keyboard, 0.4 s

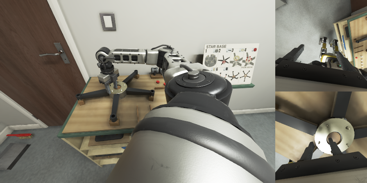R -156 370 434, 1 100 0, 52 0 86, 50. L -338 -34 -160, 0 100 0, 50 0 87, 110. Base. Head -60 42. Camera 451, 0 67 74, 100 0 0

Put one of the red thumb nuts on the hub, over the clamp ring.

R> d56 r30 w29 x11
